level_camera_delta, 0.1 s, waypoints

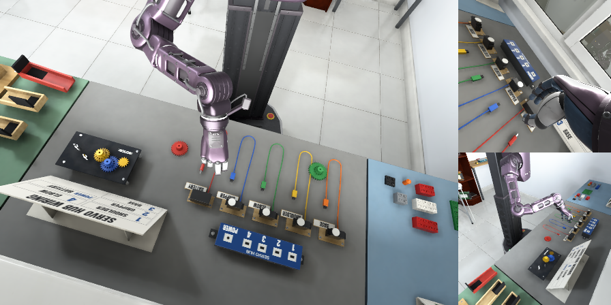R 24 576 241, 0 100 0, 10 0 -100, 27, tips 13 19 104, 20 60 105, 5 59 105, -8 33 56, -18 32 50. Base. Camera 705, 8 90 42, 100 -9 0

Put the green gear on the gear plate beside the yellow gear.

R537499508500492500501t500500500i500501500m500500500r500500500l500500500 B500500500
